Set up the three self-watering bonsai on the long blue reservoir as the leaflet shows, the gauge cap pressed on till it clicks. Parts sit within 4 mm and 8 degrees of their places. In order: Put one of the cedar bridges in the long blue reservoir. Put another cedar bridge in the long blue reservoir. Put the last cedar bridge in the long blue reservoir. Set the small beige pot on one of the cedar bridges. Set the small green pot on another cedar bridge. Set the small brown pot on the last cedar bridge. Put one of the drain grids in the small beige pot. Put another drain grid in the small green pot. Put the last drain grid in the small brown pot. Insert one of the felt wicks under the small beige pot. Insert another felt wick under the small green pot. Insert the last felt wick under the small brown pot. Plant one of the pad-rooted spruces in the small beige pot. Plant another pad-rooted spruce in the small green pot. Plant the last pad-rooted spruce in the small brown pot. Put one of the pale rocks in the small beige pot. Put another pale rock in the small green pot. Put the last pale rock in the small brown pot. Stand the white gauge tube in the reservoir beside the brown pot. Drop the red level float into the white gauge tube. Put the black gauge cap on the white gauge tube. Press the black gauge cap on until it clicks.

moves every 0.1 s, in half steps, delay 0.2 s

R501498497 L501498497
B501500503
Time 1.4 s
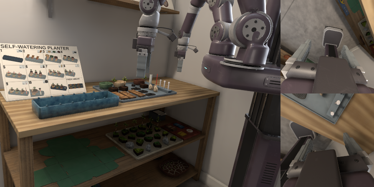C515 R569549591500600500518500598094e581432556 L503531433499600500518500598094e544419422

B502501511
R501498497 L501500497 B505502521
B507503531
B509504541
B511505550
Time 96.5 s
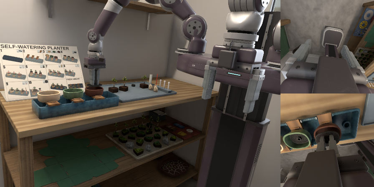C515 R446563502501600499576499565015e488450495 L551531363499600500435500576094e586419388

hold
hold
R501498501
R503498503
hold
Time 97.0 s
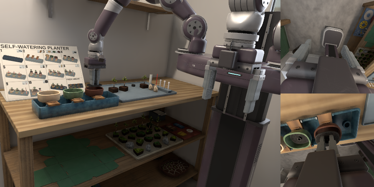C515 R446563502501600500577500564015e488450494 L551531363499600500435500576094e586419388

hold
hold
R503506500500498500500
R503516500500498503500
R501524501500498503500
R503528500
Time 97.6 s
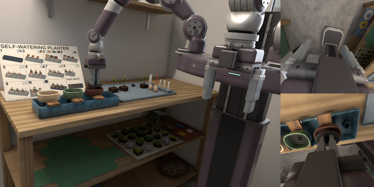C515 R446564502501600500576500565015e488451495 L551531363499600500435500576094e586419388

R503530500
R503526500
R503520500
R503512500
hold
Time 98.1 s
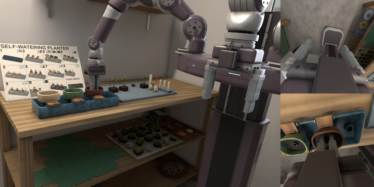C515 R446572502500600499576500565015e485457495 L551531363499600500435500576094e586419388

hold
R503498500500500500510
R503498500500500500508
hold
hold
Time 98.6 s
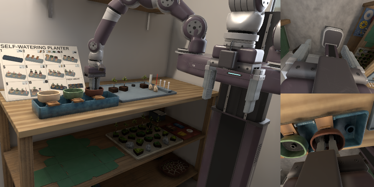C515 R446574502500600500576501565024e485458495 L551531363499600500435500576094e586419388

R503494500
R503474500
R507452501500502500500
R523444514501510499500
R539446531501518496500
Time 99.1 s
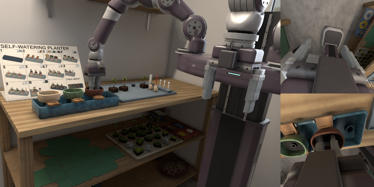C515 R446572503500600500576501565023e485456495 L551531363499600500435500576094e586419388

R560468553503528494500
R579492571504536493500
R588502581506542492500
R593502583507544493500
R594502581509544492500
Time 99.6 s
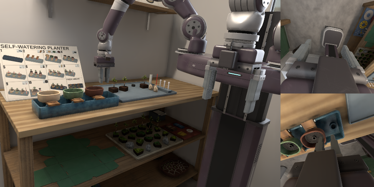C515 R461562516504600502589496545023e495445504 L551531363499600500435500576094e586419388

R595502583509544492500
R595502583510544493500
R594502584511544492500
R594502584511544492500
R593502583513544493500
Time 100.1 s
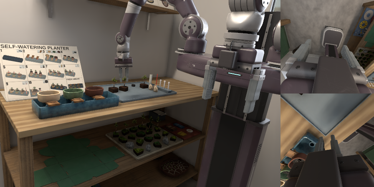C515 R484563536511599505599489508023e503443516 L551531363499600500435500576094e586419388

R593502583514544494500
R593502583514542494500
R594500584514542494500
R594502584514544494500
R591502584517544494500
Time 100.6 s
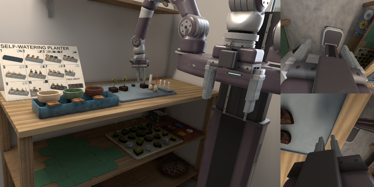C515 R509564559519598509593485466023e517445530 L551531363499600500435500576094e586419388

R593502583517542494500e549518544 Le501500501
R593502583518542496500
R593502586518542496500
R591500584518542496500
R588500581520540497500
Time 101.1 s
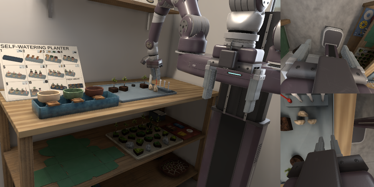C515 R535565582527596512571489430023e532449543 L551531363499600500435500576094e586419388

R573500566517532497500
R552500544511522497500
R527500524507512499500
R508498509
hold
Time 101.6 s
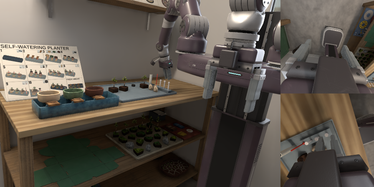C515 R556566600533593515545498411023e543456550 L552531363499600500435500576094e586419388

R500498497
R500500497
R503510497501500499500
R504520499
R503526497
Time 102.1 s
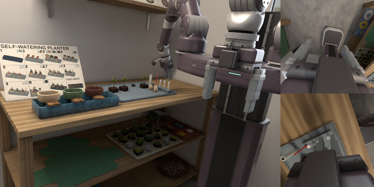C515 R557566602534593516543500410023e544458551 L551531363499600500435500576094e586419388

R501526499
R501520499
R500514497
hold
hold
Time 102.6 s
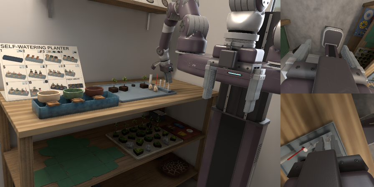C515 R557573602534593516543500410023e544463552 L551531363499600500435500576094e586419388

R501498499
R501498499500500500497
hold
R500498497501500501497
hold
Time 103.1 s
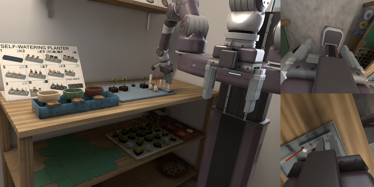C515 R557574602534592516543500410020e544463552 L552531363499600500435500576094e586419388

R501498499500500500497
hold
R500498497500500500497
R500498497
hold
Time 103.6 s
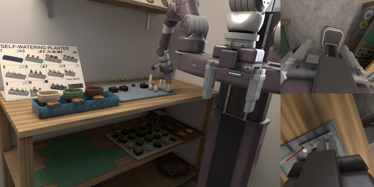C515 R557574602534593516543500410013e544463552 L552531363499600500435500576094e586419388

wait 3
R500498497
hold
R500498497
R500498497
hold
R500494497
R500474497
R500452497
R496442493500498500500
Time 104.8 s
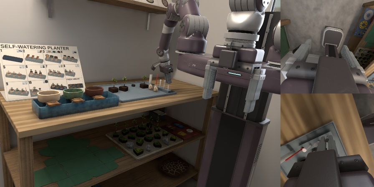C515 R557573601534593517543500410012e544463552 L551531363499600500435500576094e586419388

R487444484497496500500
R465460464494486503500
R441480446493478504500
R423488430490472504500
R413486420490466504500
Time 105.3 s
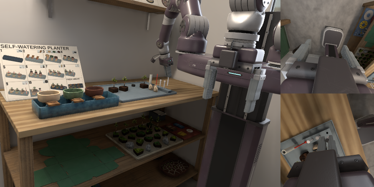C515 R553560597532593517548499412012e542451547 L552531363499600500435500576094e586419388

R410486414491464506500
R409486413490464507500
R410486414490464507500
R412486416491464506500
R410486417491464506500
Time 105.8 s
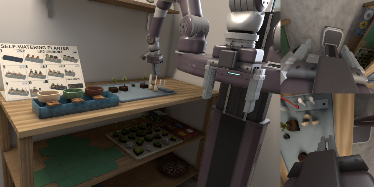C515 R527556574522596518575496434012e528440531 L551531363499600500435500576094e586419388

R410488414491464506500
R410488414494464506500
R409486416496462507500
R409484416496462507500
R410486417496464507500
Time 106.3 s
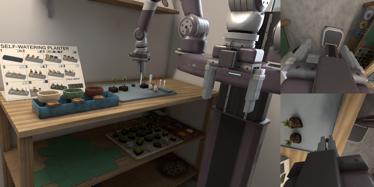C515 R504553554513597519592496461012e519435519 L551531363499600500435500576094e586419388

R410486417497464506500
R409486416497462506500
R410486417497462506500
R410486417500462506500
R409484416501462507500
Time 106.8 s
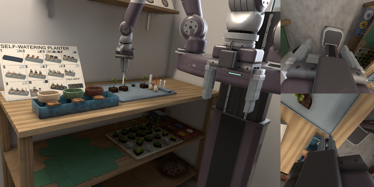C515 R478549532501598520600500495012e510433504 L551531363499600500435500576094e586419388

R409484416501462507500
R410484417501464507500
R407484417503464506500
R407484417504462504500
R410484417506462506500
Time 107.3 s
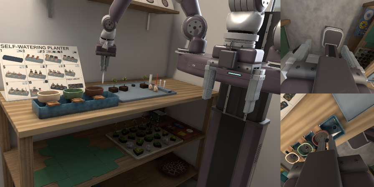C515 R453545509490597520595504530012e502434490 L551531363499600500435500576094e586419388

R409484416506462506500
R407484417506464506500
R407482417507464507500
R409484416508464506500
R413498420508466506500
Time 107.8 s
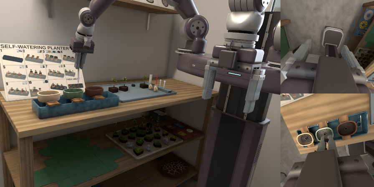C515 R427541486480596521579504561012e493441478 L551531363499600500435500576094e586419388

R421516429508468506500
R448532453506478506500
R475542474504488504500
R492528491
hold
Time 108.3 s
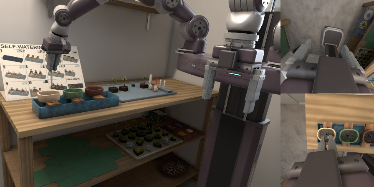C515 R405545467470593521558500581012e483460467 L551531363499600500435500576094e586419388

R503498500499500501500
hold
hold
hold
hold
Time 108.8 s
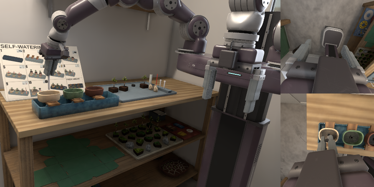C515 R404548466469593521557500582012e483461467 L551531363499600500435500576094e586419388

hold
R504496501
hold
R504498501
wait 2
R503502500
R501510499500502497500
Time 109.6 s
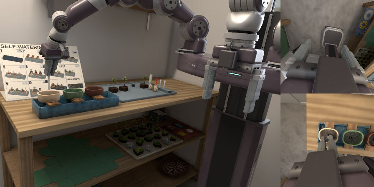C515 R405548466469593521557501582012e483461467 L551531363499600500435500576094e586419388

R500522500
R501530501
R503534500
R503534500
R503534500
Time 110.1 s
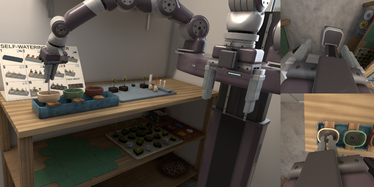C515 R404555467471593521558500582012e481467466 L551531363499600500435500576094e586419388

R504536501
R504536501e490524499 Le500502500
R503534500
R503534500
R501532499
